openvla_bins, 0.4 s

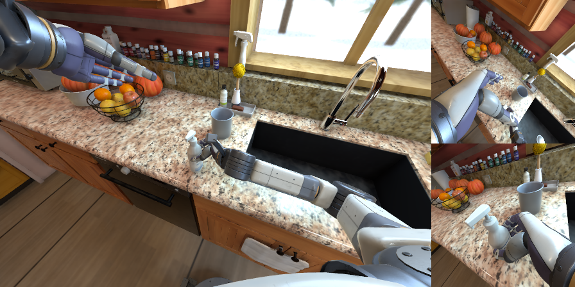R -72 35 602, -77 31 55, 21 -70 68, 50, tips 15 16 124, 21 81 126, 4 80 125, -12 76 122, -28 77 109. L -153 -147 325, 69 10 71, 61 44 -66, 96, tips 15 12 123, 21 -106 124, 4 -106 125, -13 -107 122, -28 -104 102. Base. Head -11 46. Camera 1521, 0 -70 -72

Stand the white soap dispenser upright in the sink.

138 107 108 128 128 128 92 128 129 127 128 127 128 128 127 128 128 126 127 128 127 128 128 128 128 128 128 128 255 128 128 128 128 128 128 128 128 128 128 128 128 128 128 128 128 128 128 128 128
